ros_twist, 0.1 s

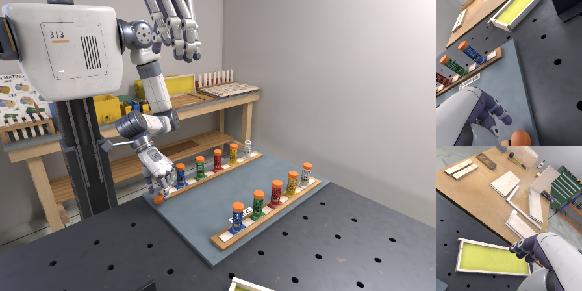R 634 30 1337, 0 0 -100, 100 0 0, 96, tips 15 -12 123, 21 106 124, 4 106 125, -13 107 122, -28 104 102. L 426 71 906, 0 0 -100, -97 -25 0, 28, tips 15 -17 125, 15 -76 125, 6 -43 74, -10 -40 66, -21 -40 59. Base. Camera 1039 -214 1378, -69 59 -43, 65 76 1

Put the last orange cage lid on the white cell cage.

right_twist: {linear: {x: 0.000, y: 0.000, z: 0.000}, angular: {x: 0.00, y: 0.00, z: 0.00}}
right_gripper: {position: 0.096}
right_thumb: {thumb_x: 0.000, thumb_y: 0.000, thumb_z: 0.000}
right_index: {index_x: 0.000, index_y: 0.000, index_z: 0.000}
right_middle: {middle_x: 0.000, middle_y: 0.000, middle_z: 0.000}
right_ring: {ring_x: 0.000, ring_y: 0.000, ring_z: 0.000}
right_little: {little_x: 0.000, little_y: 0.000, little_z: 0.000}
left_twist: {linear: {x: 0.001, y: -0.002, z: -0.026}, angular: {x: 0.00, y: 0.00, z: 0.00}}
left_gripper: {position: 0.026}
left_thumb: {thumb_x: 0.000, thumb_y: -0.035, thumb_z: 0.000}
left_index: {index_x: 0.000, index_y: 0.029, index_z: 0.000}
left_middle: {middle_x: 0.000, middle_y: 0.000, middle_z: 0.000}
left_ring: {ring_x: 0.000, ring_y: 0.000, ring_z: 0.000}
left_little: {little_x: 0.000, little_y: 0.000, little_z: 0.000}
cmd_vel: {linear: {x: 0.000, y: 0.000}, angular: {z: 0.00}}
